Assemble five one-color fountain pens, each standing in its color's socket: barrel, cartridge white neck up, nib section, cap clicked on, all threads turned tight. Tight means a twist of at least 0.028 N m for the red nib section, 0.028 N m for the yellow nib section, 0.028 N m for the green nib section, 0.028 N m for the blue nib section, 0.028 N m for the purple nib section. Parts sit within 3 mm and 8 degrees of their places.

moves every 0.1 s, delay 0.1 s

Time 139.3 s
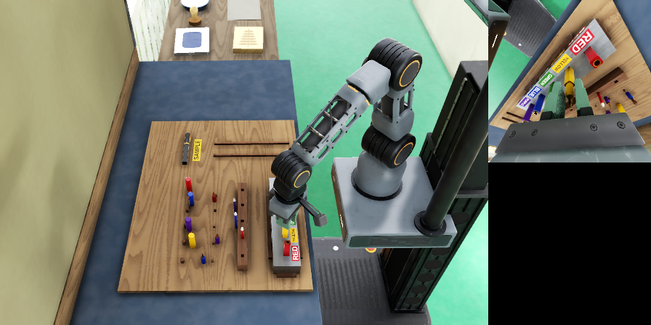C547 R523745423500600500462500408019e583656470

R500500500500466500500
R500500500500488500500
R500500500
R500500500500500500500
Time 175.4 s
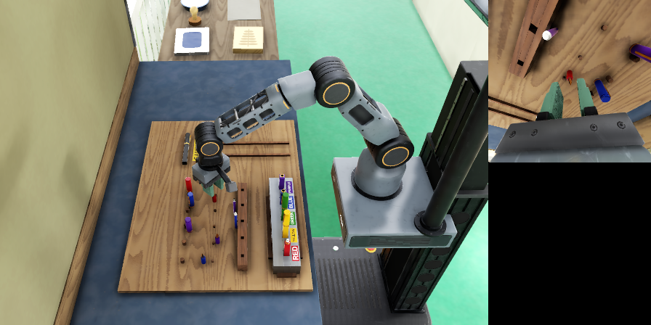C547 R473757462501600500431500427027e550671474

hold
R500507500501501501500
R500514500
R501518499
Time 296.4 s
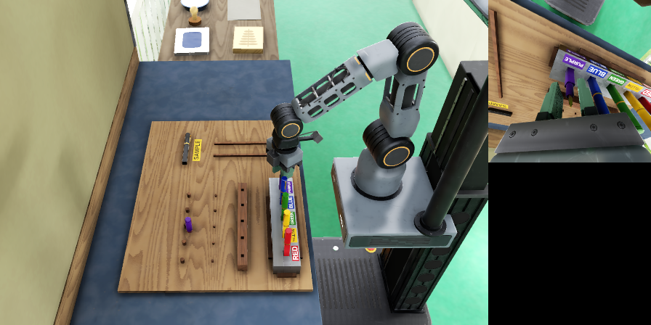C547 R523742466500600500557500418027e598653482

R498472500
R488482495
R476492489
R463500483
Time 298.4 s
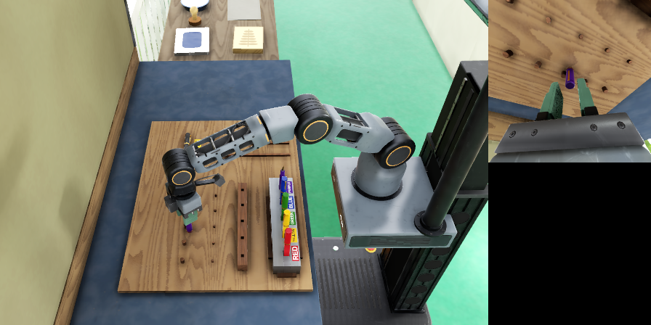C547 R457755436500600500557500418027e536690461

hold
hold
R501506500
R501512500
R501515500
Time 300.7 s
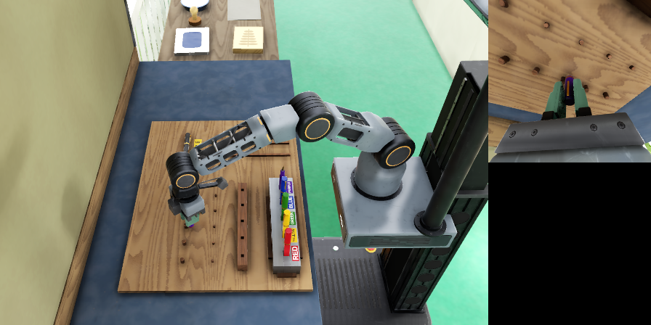C547 R461755437500600500557500418016e540684463

R536466517
R540469518
R542473519
R543475520
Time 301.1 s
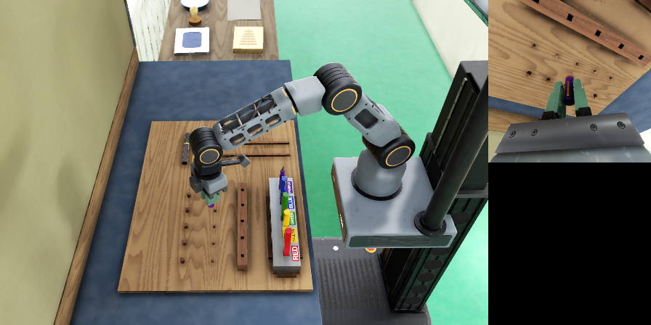C547 R478741445500600500557500418016e556667469

R543477521
R544478521
R545480521
R545481521
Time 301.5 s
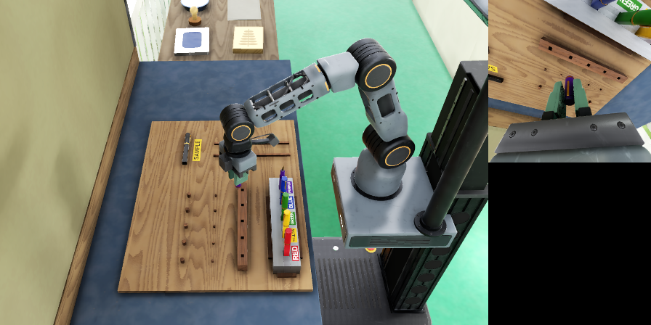C547 R497731454500600500557500418016e576657476

R545483522
R545485522
R542488520
R537492517
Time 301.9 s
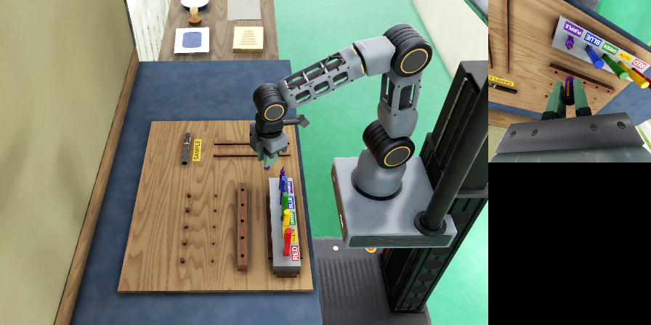C547 R516725463500600500557500418016e596653482

R524499511
R513504506500500500500
R505505502
R501502501
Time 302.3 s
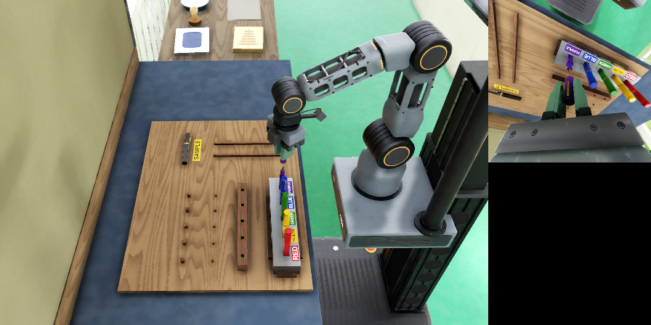C547 R523725466500600500557500418016e604653483

hold
hold
hold
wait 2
R501504500499500501500
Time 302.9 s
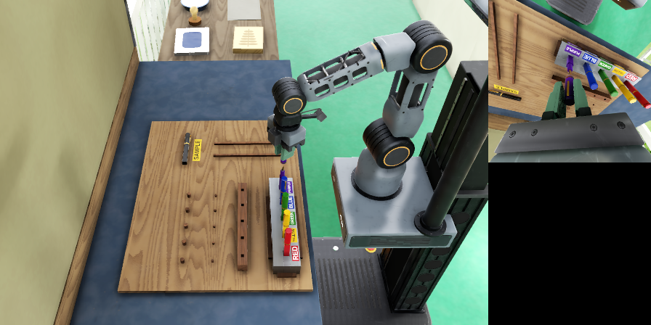C547 R523725466500600500557500418016e604653483

R501509500498500502500
R502513501496500506500
R502515502495500508500
R502514502495500507500
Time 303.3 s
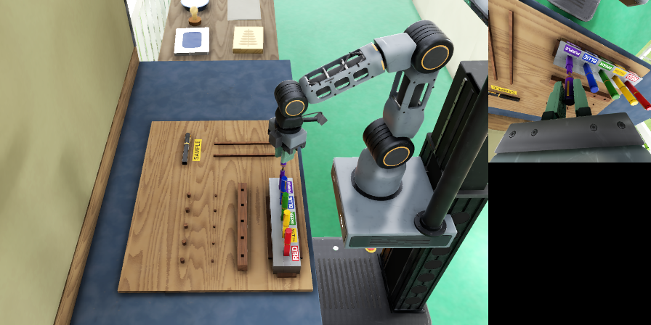C547 R524730466494600496557500418016e607654484

R501513501497500504500
R501511500499500502500
R500510500500500500500
R498509499504500494500
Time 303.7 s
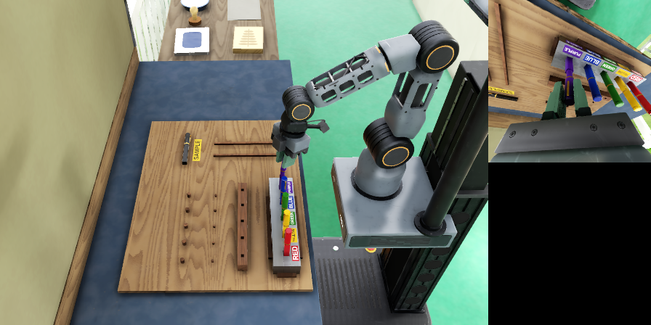C547 R524735467488599492557500418016e608654484

R496510498508500488500
R496511498507500491500
R499512499
R501511500
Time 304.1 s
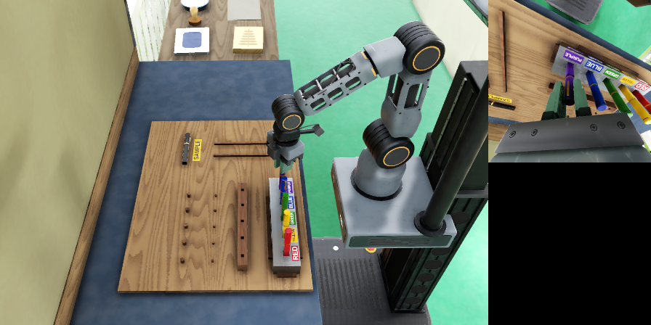C547 R523740466500600500557500418016e598653482

R501513500
R500514500500500499500
R500513500
R501508500
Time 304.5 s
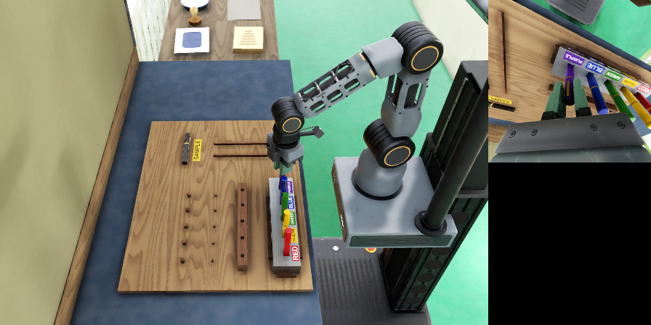C547 R523740466500600500557501418016e598653482

R501503500
R501498500
R500494500
R500493500
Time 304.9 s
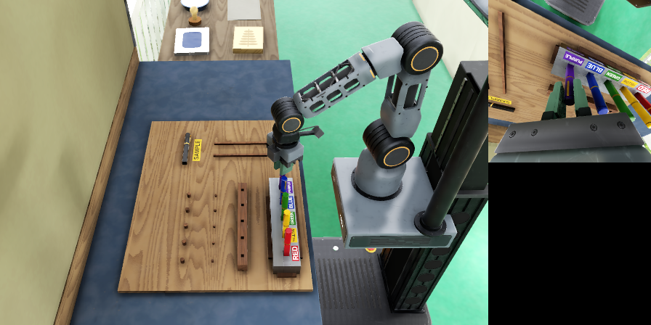C547 R523740466500600501557500418016e599653482

hold
hold
hold
hold
R500504500
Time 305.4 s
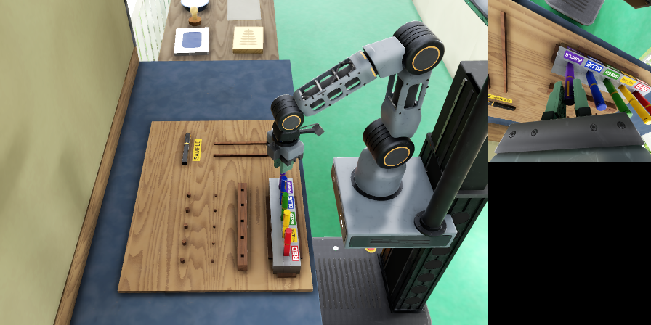C547 R523738466500600500557500418016e599653482

R500507500500500500511
hold
hold
hold
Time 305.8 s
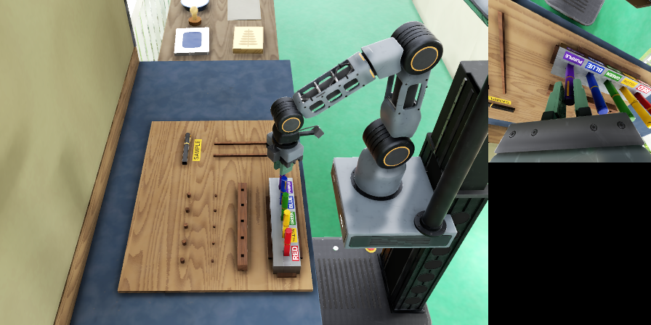C547 R523740466500600500557500418019e598653482

hold
hold
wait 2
R500489500
R501476500
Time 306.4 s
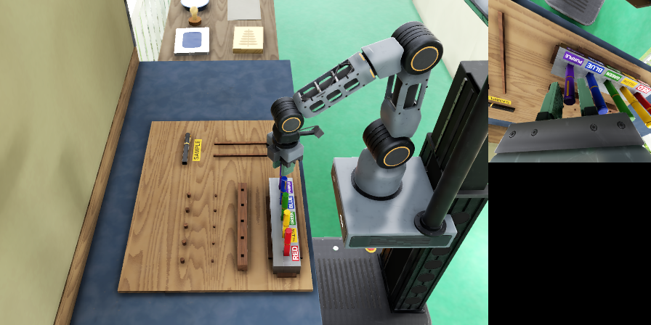C547 R523740466500600500557500418027e599653482

R503464500
R506456500500500500533
R510455501
R512460501
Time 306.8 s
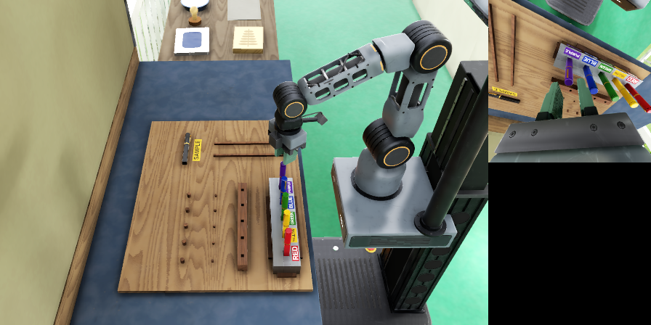C547 R525723466500600500557500418027e607654484

R511472500
R508484500
R504493500
R501498500
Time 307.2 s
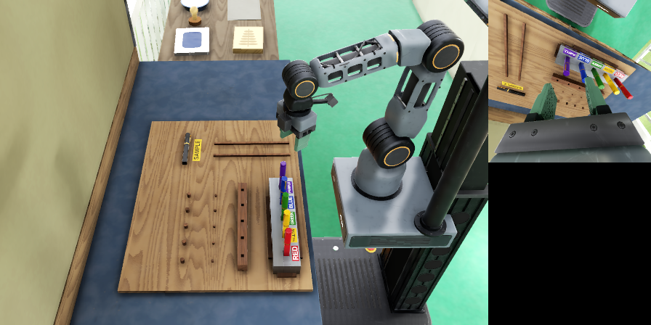C547 R529712466500600500557500418058e612654486

hold
hold
hold
hold
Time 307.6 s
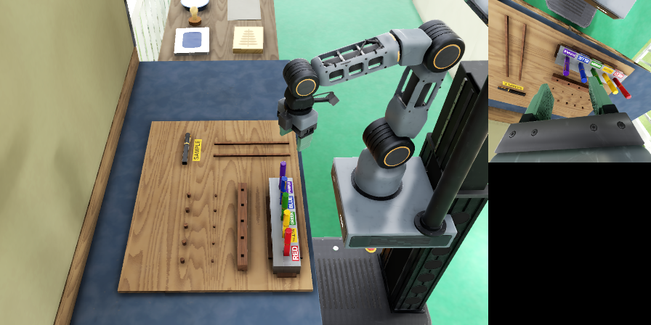C547 R529712466500600500557500418060e612654486

hold
hold
hold
hold
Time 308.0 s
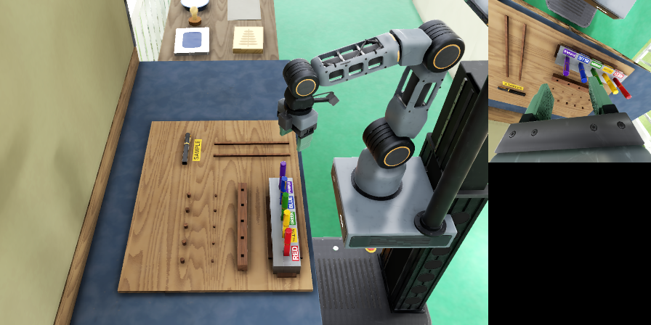C547 R529712466500600500557500418060e612654486

done
